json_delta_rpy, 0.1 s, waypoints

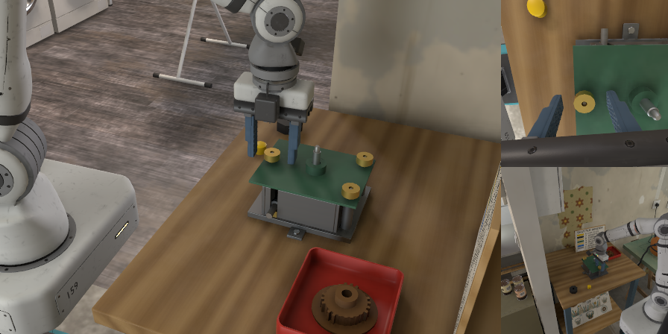R 437 168 944, 0 0 -100, 100 1 0, 54. Base. Camera 641 -534 1412, -27 78 -56, 95 33 0

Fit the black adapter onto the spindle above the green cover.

{"arm": {"position": {"x": 0.5, "y": -0.7, "z": 0.7}, "rotation": {"roll": 0.0, "pitch": 0.0, "yaw": 0.4}, "grip": 0.60}, "base": {"forward": -0.2, "left": 0.0, "turn_left": 0.0}}
